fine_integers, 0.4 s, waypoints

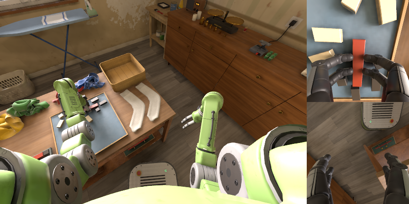R 359 -285 71, 0 0 -100, 0 100 0, 126, tips 18 -74 147, 18 74 147, -18 74 147, -18 -74 147. L 549 441 18, 0 0 -100, 89 46 0, 21, tips 18 19 130, 18 -18 130, -18 -18 130, -18 18 131. Base. Camera 103 -5 742, 55 -4 -84, -8 -100 0
35931,-28469,7103,5,-31400,10,12610,1842,-7384,14667,1842,7365,14673,-1842,7365,14673,-1842,-7365,14673,54917,44069,1827,16335,26808,-6,2057,1842,1885,13000,1842,-1773,13030,-1842,-1818,13031,-1842,1811,13052,0,0,0

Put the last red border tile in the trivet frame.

35954,-28447,7113,5,-31412,23,12610,1842,-7381,14668,1842,7362,14675,-1842,7362,14674,-1842,-7362,14674,53189,44663,5078,14827,27682,32,575,1842,1640,12882,1842,-1168,12722,-1842,-1216,12731,-1842,1064,12703,-7,-1,-3
